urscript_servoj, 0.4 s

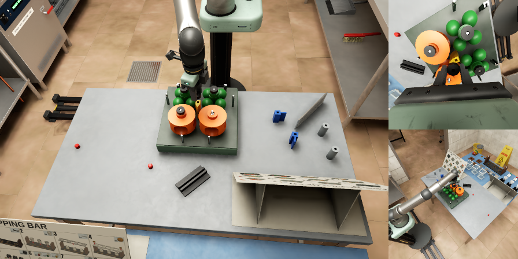R joints 24 62 51 50 -43 83 -58, 726 -59 200, 0 0 -100, -94 33 0, 31. Torso joints 579. Base. Camera 1370 47 912, -56 -11 -82, -10 99 -7
servoj([0.4176, 1.0734, 0.8821, 0.8715, -0.7497, 1.4445, -1.0111])
rq_move(184)
set_torso([0.579])
set_base([0.000, 0.000, 0.0000])

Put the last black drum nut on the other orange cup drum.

servoj([0.2169, 1.2105, 0.8918, 0.5428, -0.8198, 1.5640, -1.5074])
rq_move(207)
